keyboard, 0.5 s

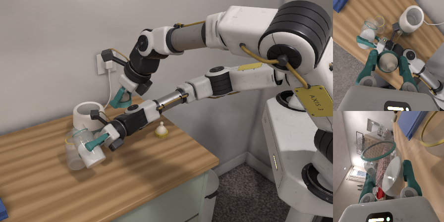R -196 533 640, -63 10 -77, -41 80 44, 60. L -104 395 699, -45 86 22, 43 0 90, 45. Camera 1531, 2 53 85, 100 -4 0

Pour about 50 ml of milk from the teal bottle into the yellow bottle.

R> a4 r2 w4 k7 l7 x9 L> x10
